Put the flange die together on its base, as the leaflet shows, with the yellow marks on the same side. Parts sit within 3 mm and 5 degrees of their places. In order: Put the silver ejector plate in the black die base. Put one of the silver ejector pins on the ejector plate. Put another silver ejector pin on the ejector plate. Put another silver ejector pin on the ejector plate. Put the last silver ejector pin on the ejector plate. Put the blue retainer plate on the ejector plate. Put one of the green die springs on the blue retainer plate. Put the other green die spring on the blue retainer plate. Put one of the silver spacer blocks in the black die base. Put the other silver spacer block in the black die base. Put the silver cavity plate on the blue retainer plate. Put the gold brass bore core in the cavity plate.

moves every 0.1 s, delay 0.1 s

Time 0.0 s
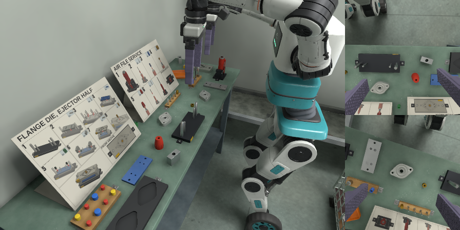C536 R542609530500600500472500404128e583569587 L515595433500600500473500404128e574535387

hold
R499500503500501500500
R498501509500503500500e505496506
R496502519500506500500e511491512
R494502530500509500500e517488518
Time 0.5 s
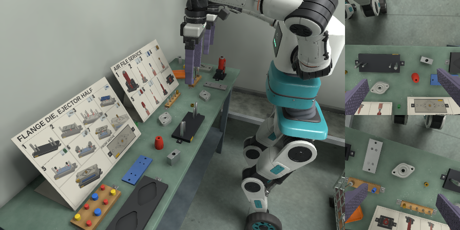C536 R542609533500600500469500405128e584568588 L515595433500600500473500404128e574535387

R492503538500512500500e521485520
R491504544500514500500e524483520
R491504547500515500500e522488518
R490504548500515500500e517497515
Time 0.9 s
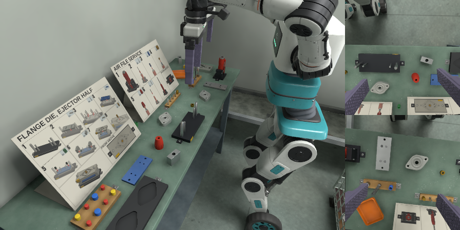C536 R538611551500600500451500413128e593562596 L515595433500600500473500404128e574535387

R491504545500514500500
R492503540501513500500
R494503531501510500500
R496502520501506500500
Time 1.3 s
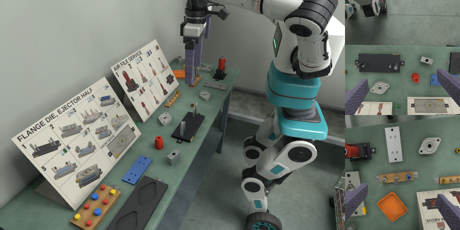C536 R534613570501600500434500425128e599562602 L515595433500600500473500404128e574535387

R498501510501503501500
R499500503
R500500500500501500500
hold
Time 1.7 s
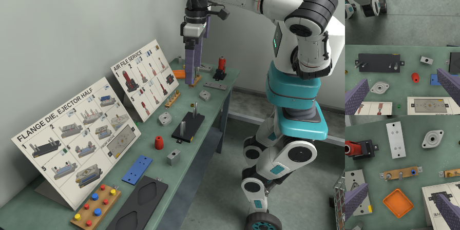C536 R533613574500600500431500428128e600563604 L515595433500600500473500404128e574535387

hold
B500500495
B500500483
B500500467
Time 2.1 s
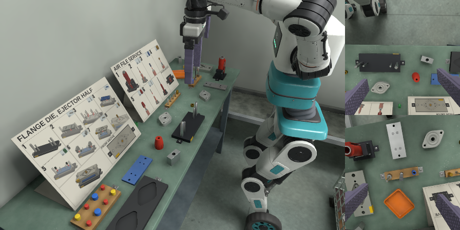C536 R534613575500600500430500429128e600563604 L514595435500600500471500404128e573535388

R500500502 L500500502 B500500452
R501500502 B500500441
B500500436
B500500435
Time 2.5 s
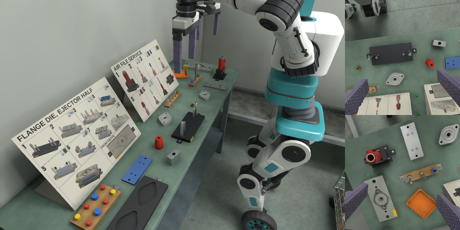C536 R550613591500600500419500441128e617563608 L508595456500600500457500410128e561535398

L500500500 B500500437
B500500445
B500500457
B500500472
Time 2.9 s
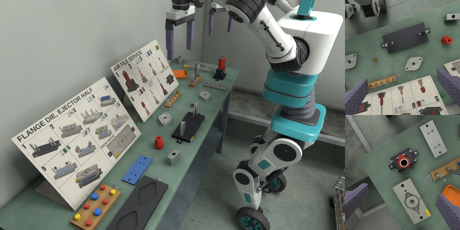C536 R571613607500600500410500457128e642563611 L505595481500600500441500419128e545535416

R499500499 B500500488
R498500499 L499500498
hold
hold
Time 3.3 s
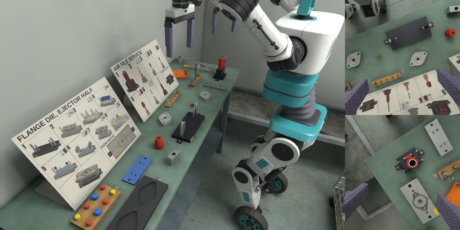C536 R575613609500600500409500460128e648563611 L504595486500600500438500421128e542535421

hold
hold
L500500499
L500500496500498500500
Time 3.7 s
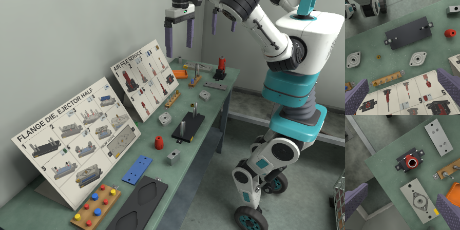C536 R575613609500600500409500460128e648563611 L505595485500600500438500421128e542535421

L499500491501496499500
L499499487501494499500
L499500483501492499500
L500500480502490498500e506504483
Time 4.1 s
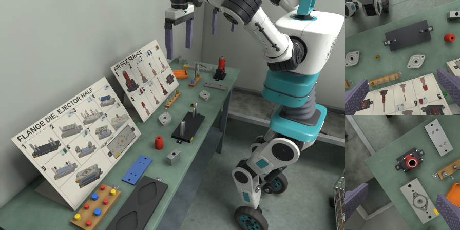C536 R575613609500600500409500460128e648563611 L504595481501600501444501417128e543536417

L502502477502488497500
L503503475502487497500
L504505473502486496500
L507508473503485494500e508515474
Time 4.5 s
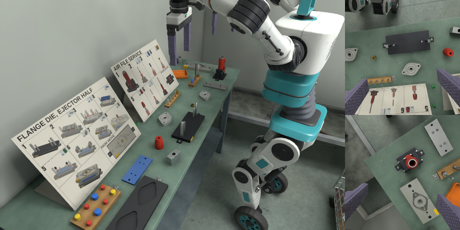C536 R575613609500600500409500460128e648563611 L505596470504600506461507408128e545539408

L510511475504485493500e508518473
L513513478504485492500e507523473
L515517481504485490500e505527475
L518519486504486489500e503531478
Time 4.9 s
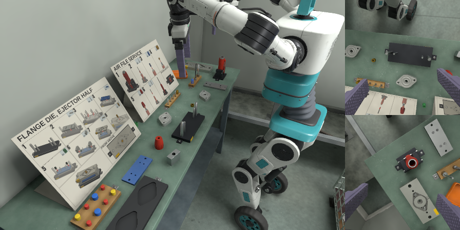C536 R575613609500600500409500460128e648563611 L510601460513598515485517402128e549549395

L521521492504488488500e501534481
L524522499504490487500e499536485
L524522505504492487500e495538491
L522522512504494487500e491542496
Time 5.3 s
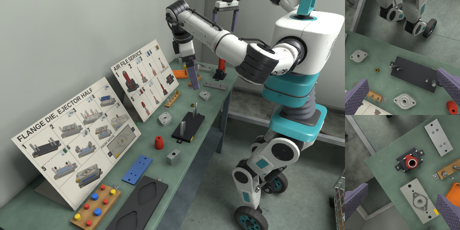C536 R575613609500600500409500460128e648563611 L520610458527593525507524403128e550564386

L517522520504496488500e485545504
L510524527505498490500e481548511
L505524535506501491500e478550520
L503522543506503493500e476542528
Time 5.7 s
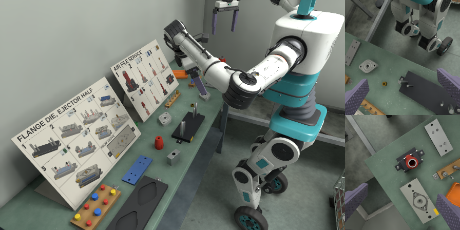C536 R575613609500600500408500460128e648563611 L526621468541584534517530406128e544585388

L504518549505505496500e474532536
L508515552503507497500e475526540
L512511554502508499500e475519547
L515507554500509502500e477511549
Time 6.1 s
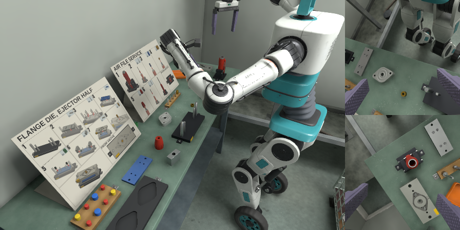C536 R575613609500600500408500460128e648563611 L529629490550579534510534407128e532601404

L518504553499510504500e479503552
L520502550498510506500e483499552
L521501547497510508500e486491552
L520499543497510510500e489484550
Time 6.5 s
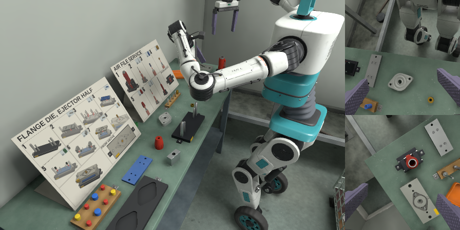C536 R575613609500600500408500460128e648563611 L537630513550584523493531405128e522603428

L519498538497509512500e493480547
L518498533497508513500e497478543
L516498530497507513500e500476540
L514498526497507513500e503477538
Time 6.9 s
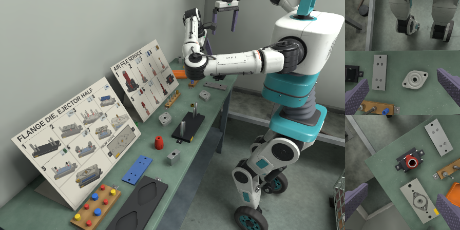C536 R575613609500600500409500460128e648563611 L545630530536593511474521406128e519595450

L511498522497506514500e505477534
L509498519497505513500e507477530
L506498516498504512500e507479524
L504498513499504511500e507481519
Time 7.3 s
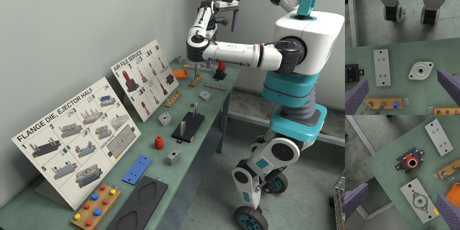C536 R575613609500600500409500460128e648563611 L550629539517599503462509408128e521584466

L503498510499503510500e507484516
L502498508499502508500e507486514
L502498506499501506500
L501499504500501504500
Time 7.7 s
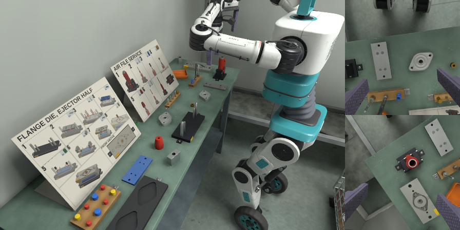C536 R575613609500600500408500460128e648563611 L551628544503600500458501409128e524576474

L500500502500501502500
hold
hold
L502505503500500500460
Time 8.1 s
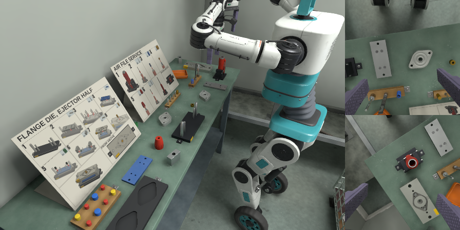C536 R575613609500600500409500460128e648563611 L551628545500600500457500410128e525575476

L505513506500500500460
L510525511500500500460
L513534516500500500460
L516541520500500500470
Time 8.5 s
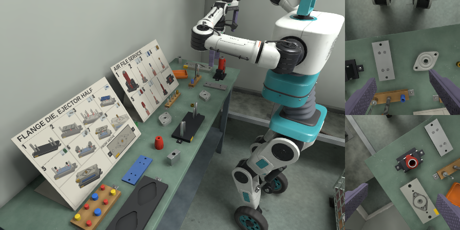C536 R575613609500600500409500460128e648563611 L554636548500600500457500410088e526578479

L517544521e511519521
Re500499500 L516546520e511520519
L514547518e512522517
L510546513
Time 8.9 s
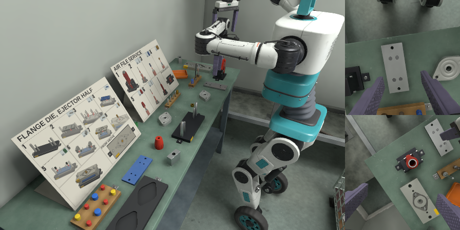C536 R575613609500600500408500460128e648563611 L561656557500600499457499410068e531587488

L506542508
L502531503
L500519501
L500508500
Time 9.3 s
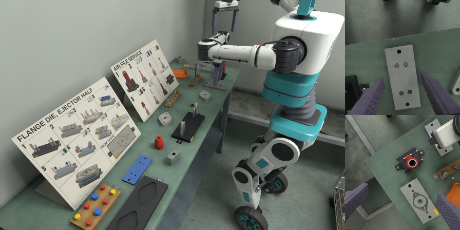C536 R575613609500600500409500460128e648563611 L564672560500600499457499410068e535596492

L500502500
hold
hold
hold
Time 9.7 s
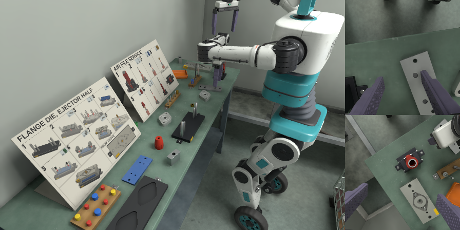C536 R575613609500600500409500460128e648563611 L564674560500600500457500410068e535598492

hold
hold
L495500497500496500500
L490500492500492500500
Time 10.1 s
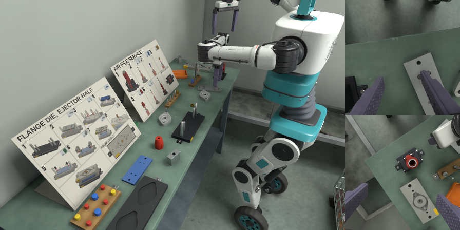C536 R575613609500600500408500460128e648563611 L563674560500600500458500409068e535598492

L483500487500489500500
L479500485500486500500
L482500487500487499500
L488500491500491500500
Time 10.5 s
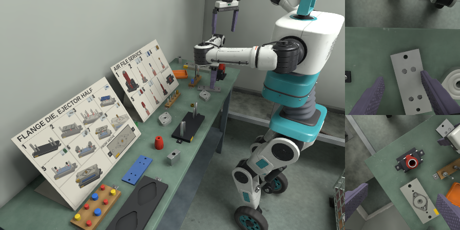C536 R575613609500600500409500460128e648563611 L556674554500600500475500403068e530598485

L494500496500496500500e497497496
L498500499e499495500
Le500498501
hold
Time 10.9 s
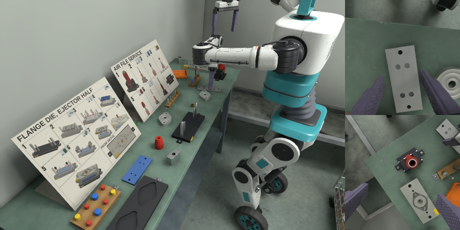C536 R575613609500600500408500460128e648563611 L553674553500600500481500402068e528597482

L500501500
L499505498
L497510497
L497512498500499500500
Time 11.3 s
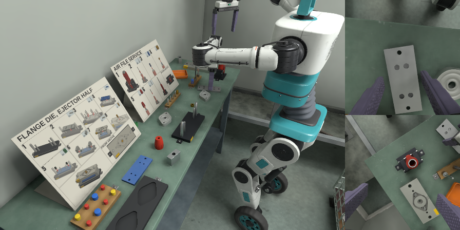C536 R575613609500600500409500460128e648563611 L553675552500600500481500402068e528598482

L499511500
L500507500
hold
hold
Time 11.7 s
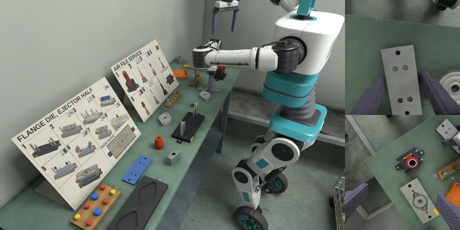C536 R575613609500600500409500460128e648563611 L552679552500600500482500402068e528600482

hold
L500500500500500500460
L500500500500500500460
L500500500500500500460
hold
L500500500500500500460
L500500500500500500490
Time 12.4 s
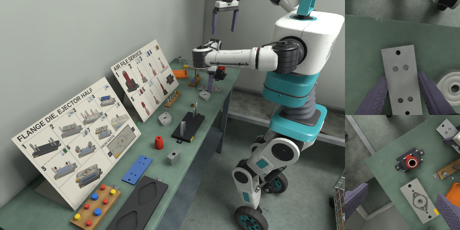C536 R575613609500600500409500460128e648563611 L552679552500600500482500402056e528600482

L500497500500500500490
L500491500500500500490
L500478501
L500463501
L498456496500499500500
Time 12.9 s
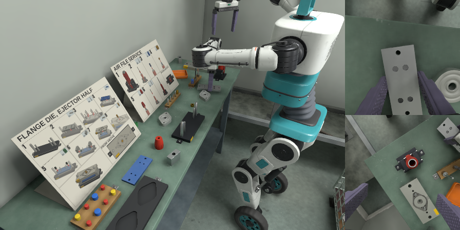C536 R575613609500600500409500460128e648563611 L552675552500600500482500402056e528598481

L495460487500496500500e491478487
L491471478500491500500e488484477
L486482468500486500500e486490468
L484490462500483500500
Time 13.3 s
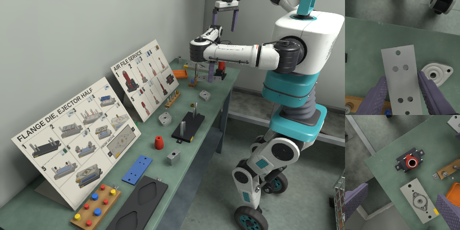C536 R575613609500600500409500460128e648562611 L550659546500600500489500401056e524590476

L483492460499482500500
L482492459499482500500
L482492459500482500500
L483493458500482500500
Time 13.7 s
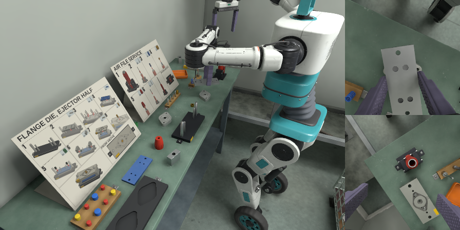C536 R575613609500600500409500460128e648563611 L543655529500600500516500401056e519588457

L483493458499482500500e499496456
L483492459499482500500e502494457
L483492460499482500500e504493456
L483493459499482500500
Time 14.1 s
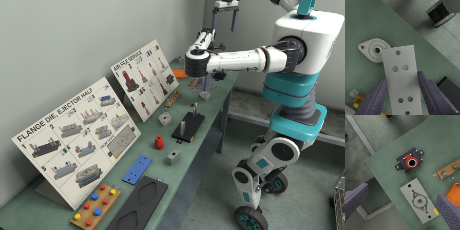C536 R575613609500600500408500460128e648562611 L535653510500600501543501410056e519587436

L482492459499482500500
L482492459500483500500
L483492459500483500500
L483492459499482500500
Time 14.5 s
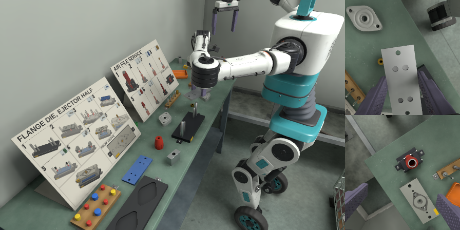C536 R575613609500600500409500460128e648563611 L527650491500600501566500425056e524586416

L483492459499482500500
L483495461499483500500
L485501465499483500500
L489510474500487501500
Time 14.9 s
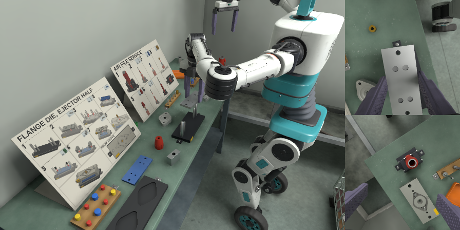C536 R575613609500600500409500460128e648563611 L520648473501600500584500446056e533586399

L494521485500494501500
L498523493
L499517497
L500509499
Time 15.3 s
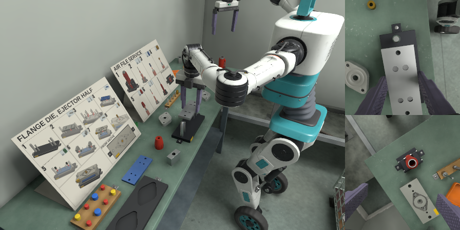C536 R575613609500600500408500460128e648563611 L517656465500600501590500457056e538587393

L500503500
hold
hold
hold
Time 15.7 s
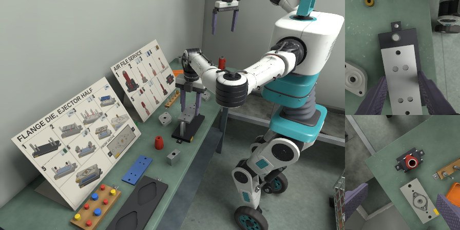C536 R575613609500600500408500460128e648563611 L516659465500600500590500457056e538587393

L501500500
L501502500499500500500
L500504500
L500503500
hold
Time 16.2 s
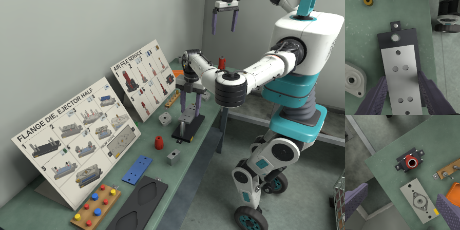C536 R575613609500600500409500460128e648563611 L516660465500600499590500457056e538587393

L500499500
hold
hold
L500503500
L500509500
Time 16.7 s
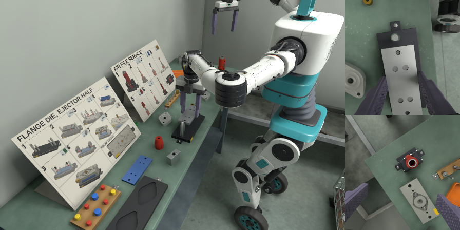C536 R575613609500600500409500460128e648563611 L517661465500600499590500457056e538588393

L500516500
L500520501
L500521501
L500519501
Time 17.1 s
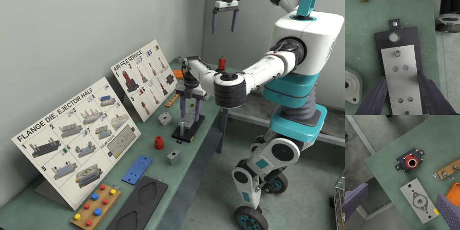C536 R575613609500600500409500460128e648563611 L517668465500600499590500457056e537589394

L500512500e497499503
L500506500
hold
hold
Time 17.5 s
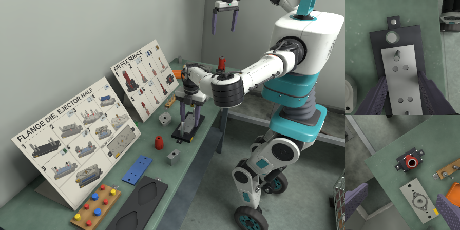C536 R575613609500600500409500460128e648563611 L516675465500600500590500457056e537589395

hold
L500501500500500499514
L500501500500500499511
L500501500500500500500
hold
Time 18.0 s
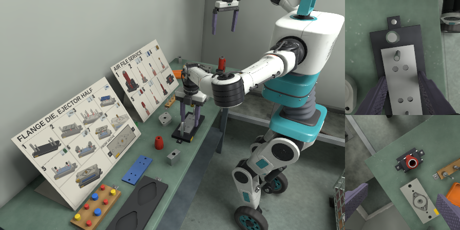C536 R575613609500600500408500460128e648563611 L516675465500600500590500457056e537589395

hold
L501501500
L501497500
L500491500
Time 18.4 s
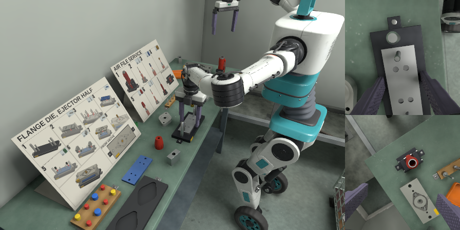C536 R575613609500600500408500460128e648563611 L516675465500600500590500457067e537589395

L500480500
L500468500
L499459501
L499455502
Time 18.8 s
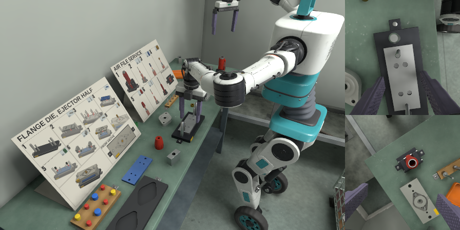C536 R575613609500600500408500460128e648563611 L516666465500600500590500457067e538588394

L497461505500502499460
L495474509500505499460
L493485512499509500460
L493491512499514500500
